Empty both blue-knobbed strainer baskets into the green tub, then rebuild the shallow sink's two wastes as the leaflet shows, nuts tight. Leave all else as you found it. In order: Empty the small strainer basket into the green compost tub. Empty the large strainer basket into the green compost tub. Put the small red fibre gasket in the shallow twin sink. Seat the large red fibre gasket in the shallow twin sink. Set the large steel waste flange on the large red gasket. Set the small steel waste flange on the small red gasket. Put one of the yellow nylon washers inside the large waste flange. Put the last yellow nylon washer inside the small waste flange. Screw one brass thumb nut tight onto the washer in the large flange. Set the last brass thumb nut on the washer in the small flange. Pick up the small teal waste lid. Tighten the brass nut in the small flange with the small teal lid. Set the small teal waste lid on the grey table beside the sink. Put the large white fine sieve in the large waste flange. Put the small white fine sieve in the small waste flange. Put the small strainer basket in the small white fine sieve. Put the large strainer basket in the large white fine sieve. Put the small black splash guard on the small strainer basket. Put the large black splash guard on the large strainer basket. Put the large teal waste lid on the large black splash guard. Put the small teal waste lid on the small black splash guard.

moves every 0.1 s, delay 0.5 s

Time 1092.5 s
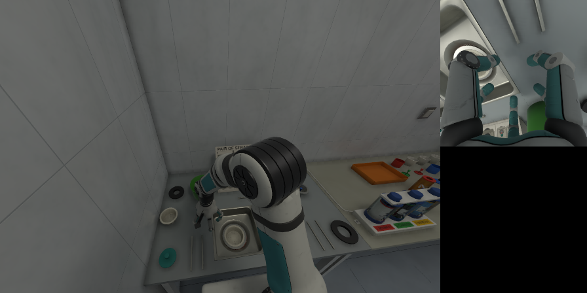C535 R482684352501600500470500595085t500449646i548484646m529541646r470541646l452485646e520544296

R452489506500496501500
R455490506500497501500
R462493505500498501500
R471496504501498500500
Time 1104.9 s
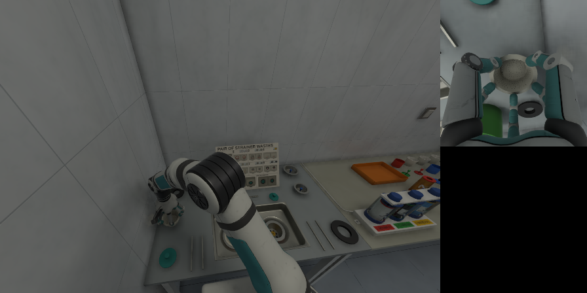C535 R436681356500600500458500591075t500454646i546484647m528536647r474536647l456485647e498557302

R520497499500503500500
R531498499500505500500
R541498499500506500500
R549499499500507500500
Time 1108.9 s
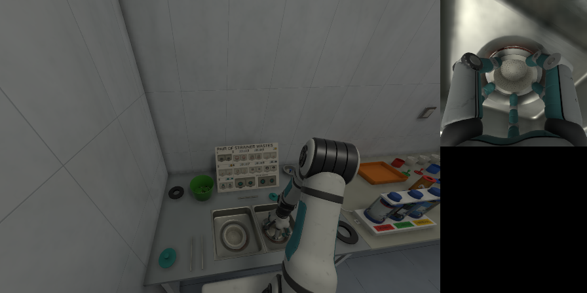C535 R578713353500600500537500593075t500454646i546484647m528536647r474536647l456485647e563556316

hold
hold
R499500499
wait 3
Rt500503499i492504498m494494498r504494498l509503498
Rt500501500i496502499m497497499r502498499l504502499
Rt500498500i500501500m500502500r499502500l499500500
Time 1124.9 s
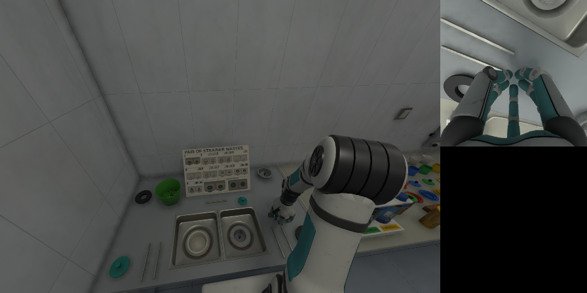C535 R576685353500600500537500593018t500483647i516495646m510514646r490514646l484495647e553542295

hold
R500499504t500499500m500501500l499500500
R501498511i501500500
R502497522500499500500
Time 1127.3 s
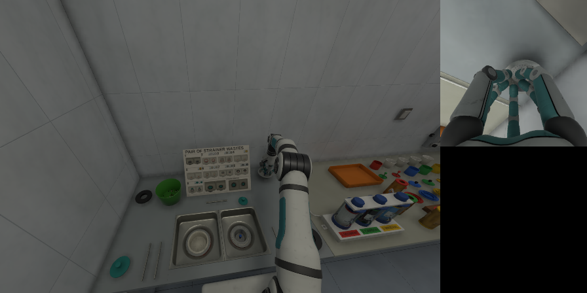C535 R581678435500600499523501597019t500482647i517495646m510515647r490514646l483495647e560586340

hold
hold
R501503499
R502507499
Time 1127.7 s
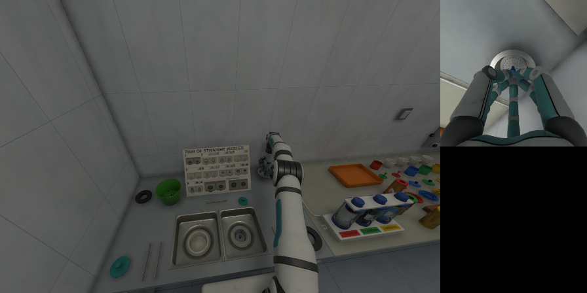C535 R582680442500600499522501598019t500482647i517495646m510515647r490514646l483495647e560596345

R502511499
R502512499
R501513499
R500512499
R500510499
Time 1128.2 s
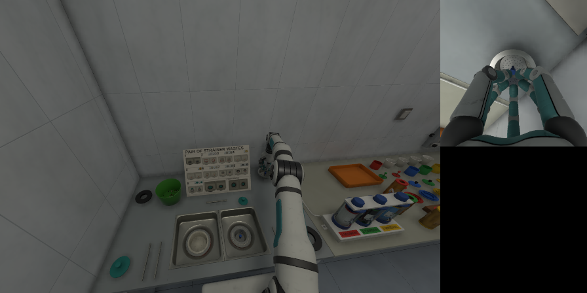C535 R582680442500600500522500598019t500482647i517495646m510515647r490514646l483495647e560597345

R500507499
hold
hold
Rt500502500i499500500m499499500r501499500l502500500
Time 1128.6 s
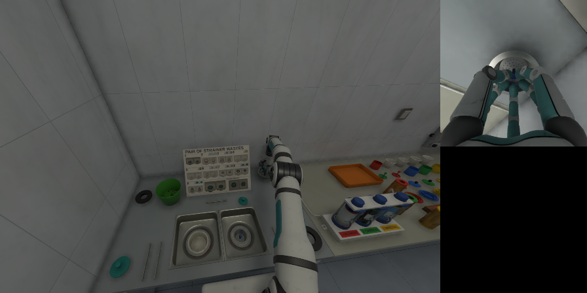C535 R583687442500600500522500598019t500482647i517495646m510515647r490514646l483495647e561600345

Rt500505500i496501500m497496500r502496500l505501500
Rt500505500
Rt500505500i496501500m497496500r503496500l505502500
Rt500501500i496501501m500499500r503496500l506502500
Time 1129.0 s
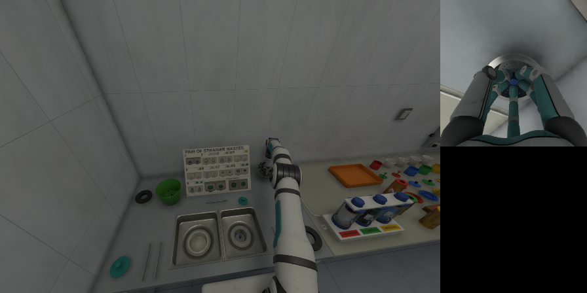C535 R583690442500600500522500598019t500482647i517495646m510515647r490514646l483495647e561601346

Rt500502499i499500500m499498499r501499499l502501499
Rt500505497i495501497m496494496r504495496l506502496
Rt500507496i492502494m494492494r505493494l509503493
Rt500505497i494502496m495493496r504494496l507502495
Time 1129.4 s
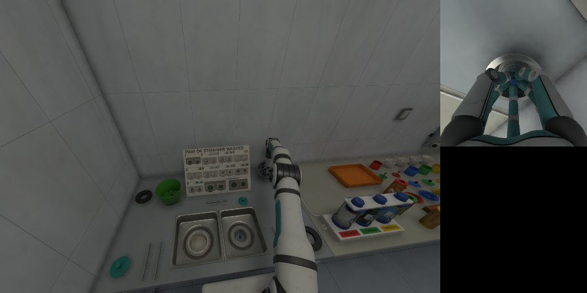C535 R583690442500600500522500598013t500486647i514496646m508512647r491511647l487495647e561601346

R500496499
R500493499
R500488499t500505497
R500485498i494502497
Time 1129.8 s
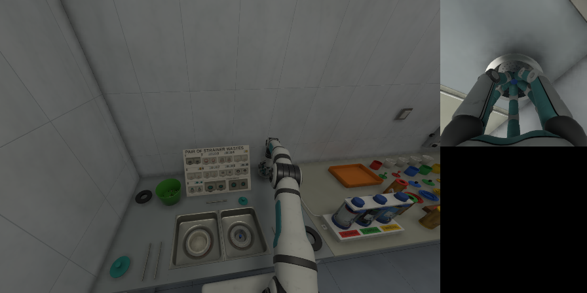C535 R583690442500600500522500598011t500487647i513496647m508511647r492511647l488496647e561601346

R500487499t500506497i493502496l507503496
R500491499
R500495499m495493495r504494496l508503496
hold
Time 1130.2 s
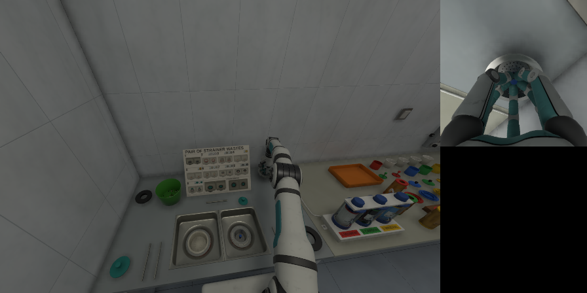C535 R583689442500600500522500598010t500487647i513496646m508511647r492510646l488496646e561601346

hold
Ri493503496r505494496
R499498498i492503496l509503495
R499494497m494492495r505493496
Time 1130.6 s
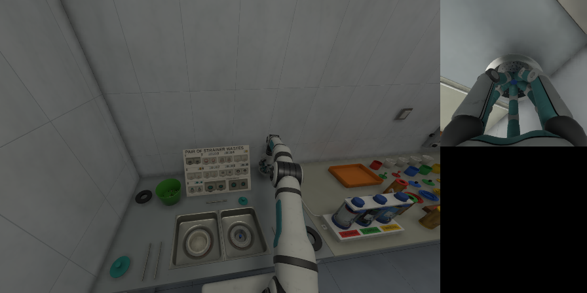C535 R583684442500600500522500598010t500487646i513496646m508511647r492510646l488496646e561599345

R498490496500499500500i492503495
R495488487500497500500t500507497
R490488477500495500500r505493495
R486491467501494500500
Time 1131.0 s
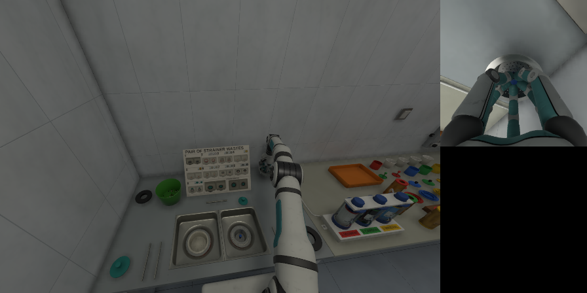C535 R583684442500600500522500598010t500487646i513496646m508511646r492510646l488496647e561599345

R483495460500493500500
R481497455500492500500
R479498453499492500500
R476498452499492500500
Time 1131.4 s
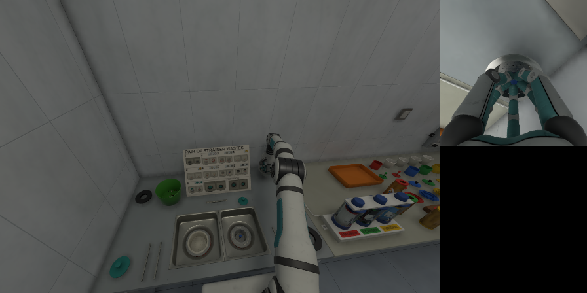C535 R581680438500600500519500598010t500488647i513496646m508511647r492510646l488496647e560593343

R474498454499491500500
R472498456499491501500
R469498458499491501500
R465498460500491500500
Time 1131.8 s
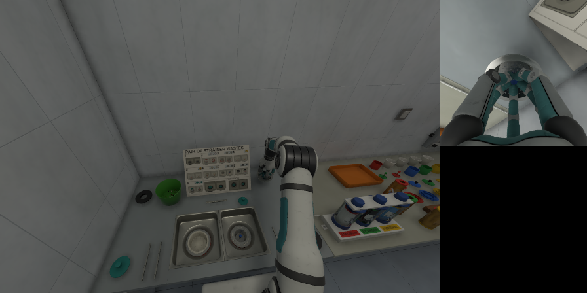C535 R573679421500600501508499600010t500488647i513496646m508511647r492510646l488496647e556572333

R463498463500492500500
R461498466499492500500
R459498469499491500500
R458498470499491501500
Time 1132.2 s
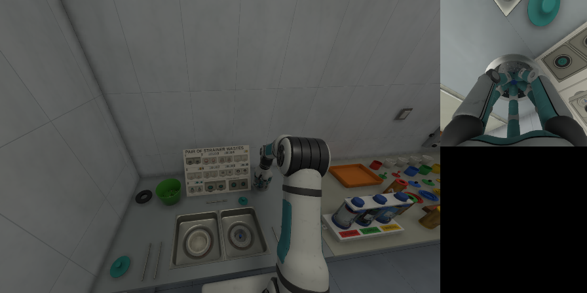C535 R561678402500600500494500600010t500488647i513496646m508511647r492510646l488496647e551557321

R457498470499492501500
R457498471500492501500
R457498472500492501500
R458498472500492500500
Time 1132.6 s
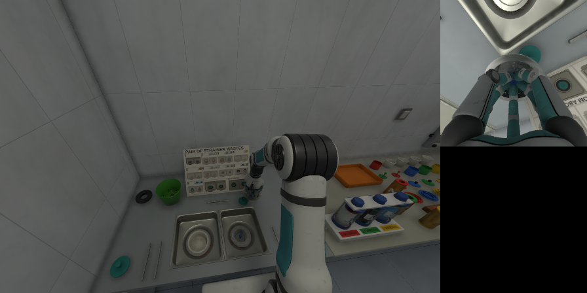C535 R547678388500600500483500599010t500488647i513496646m508511647r492510646l488496647e544548310

R458497472500492500500
R457497471499491501500
R458498471499491501500
R458498471500492501500
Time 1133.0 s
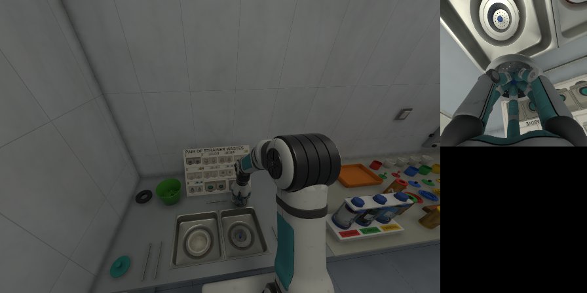C535 R525677374500600500468500595010t500488647i513496646m508511647r492510646l488496647e537544302

R458498471500492501500
R458498471500491501500
R458499472500491501500
R460505474499492501500
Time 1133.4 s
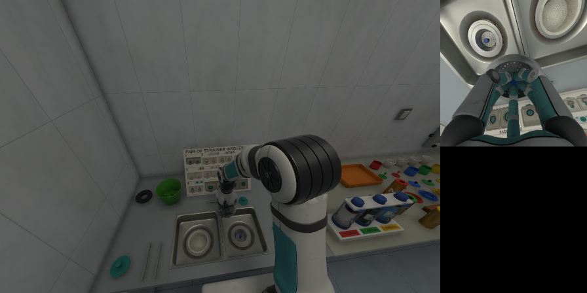C535 R506676361501600500456500590010t500488647i513496646m508511647r492510646l488496647e531541295

R463514476499492501500
R473528482500493501500
R484541488500494501500
R494548495499495500500i492501496
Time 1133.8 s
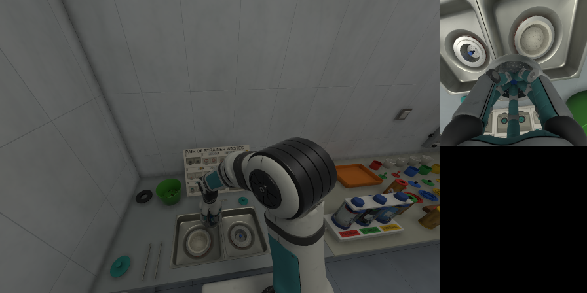C535 R486676349500600501445500583010t500488647i513496646m508511647r492510646l488496647e526540290

R499549499500496500500
R501543500500497501500
R501536499
R501527499
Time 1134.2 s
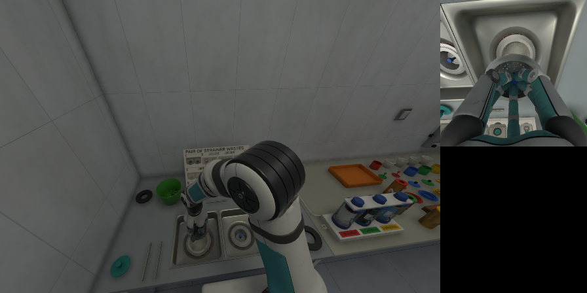C534 R473683340500600500437500577010t500488647i513496646m508511647r492510646l488496647e517543291

R501519499
R501513499
R501509499
R501504499
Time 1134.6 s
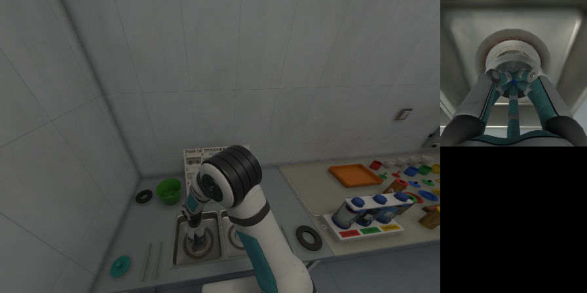C535 R471706339500600499432501573010t500488647i513496646m508511647r492510646l488496647e506553302

hold
hold
hold
hold
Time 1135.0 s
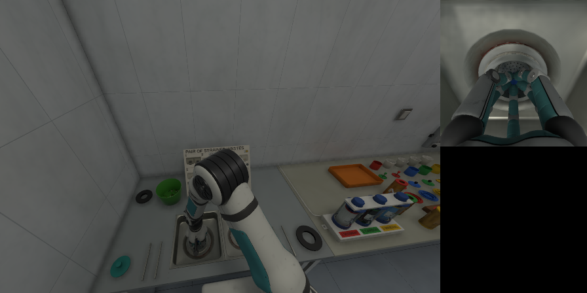C535 R471715339500600500432500573010t500488647i513496646m508511647r492510646l488496647e501559308

R502499500
hold
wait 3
Rt500504497i495502497m497495497r503496497l505502497
R501498499t500501500i499500500m499499500r501499500l501500500
